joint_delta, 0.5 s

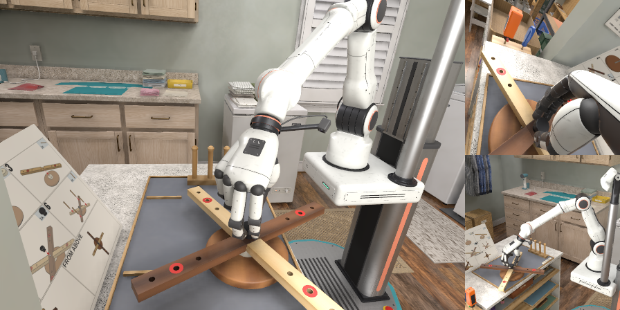R joints -36 18 105 22 28 -49, 532 424 96, 0 0 -100, 58 82 0, 21, tips 13 44 176, 34 81 177, 9 91 178, -14 61 79, -31 60 72. Torso joints 483. Camera 672 878 448, -17 -91 -39, -98 16 6

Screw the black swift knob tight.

R465484521234444917479t515531490i497487495m499478492r500500500l501500500
